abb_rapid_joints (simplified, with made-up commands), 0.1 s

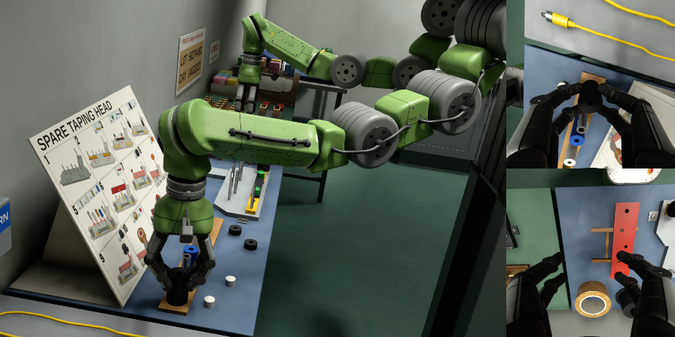R joints 17 14 57 38 125 141 18, 571 -351 130, -1 0 -100, 0 100 0, 77, tips 18 -46 147, 18 47 147, -18 46 147, -18 -46 147. L joints 31 32 25 41 138 123 -58, 561 482 53, 0 0 -100, 97 26 0, 20, tips 19 18 146, 18 -19 146, -18 -17 146, -18 17 147. Torso joints 773. Base. Camera 415 1180 525, 7 -93 -35, -98 -12 13
T_ROB_R: MoveAbsJ [17.4,14.2,57.2,37.7,125.4,140.7,18.1], v10, fine, tool0;
T_ROB_R: g_MoveTo 76.6;
T_ROB_R: Set_thumb [18.4,-46.0,146.8];
T_ROB_R: Set_index [18.4,46.6,146.5];
T_ROB_R: Set_middle [-18.4,46.1,146.9];
T_ROB_R: Set_ring [-18.4,-46.3,146.7];
T_ROB_L: MoveAbsJ [30.7,32.1,25.2,41.4,137.8,122.6,-58.1], v10, fine, tool0;
T_ROB_L: g_MoveTo 20.1;
T_ROB_L: Set_thumb [18.7,17.6,146.2];
T_ROB_L: Set_index [18.4,-18.6,146.3];
T_ROB_L: Set_middle [-18.4,-16.8,146.4];
T_ROB_L: Set_ring [-18.4,16.7,146.5];
Set_torso [772.6];
Set_base [0.0,0.0,0.0];

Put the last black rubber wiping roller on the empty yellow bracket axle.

T_ROB_R: g_MoveTo 76.4;
T_ROB_R: Set_thumb [18.4,-46.1,146.7];
T_ROB_R: Set_index [18.4,46.7,146.4];
T_ROB_R: Set_middle [-18.4,46.5,146.9];
T_ROB_R: Set_ring [-18.4,-46.2,147.1];
T_ROB_L: g_MoveTo 13.2;
T_ROB_L: Set_thumb [18.7,13.6,146.2];
T_ROB_L: Set_index [18.4,-14.6,146.3];
T_ROB_L: Set_middle [-18.4,-11.8,146.4];
T_ROB_L: Set_ring [-18.4,11.7,146.5];
Set_base [-0.1,0.0,0.0];
